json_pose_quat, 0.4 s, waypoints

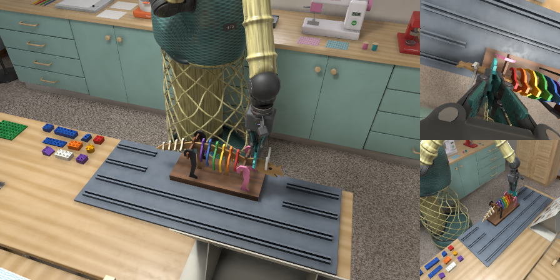R 742 -196 188, 1 -1 -100, -71 -70 0, 5. Base. Camera 1408 -691 935, -68 33 -66, 45 89 -1
{"arm": {"position": [0.742, -0.196, 0.188], "rotation": [0.001, 0.923, -0.384, 0.006], "gripper": 0.005}, "base": [0.000, 0.000, 0.000]}

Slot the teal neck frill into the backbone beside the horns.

{"arm": {"gripper": 0.020}}
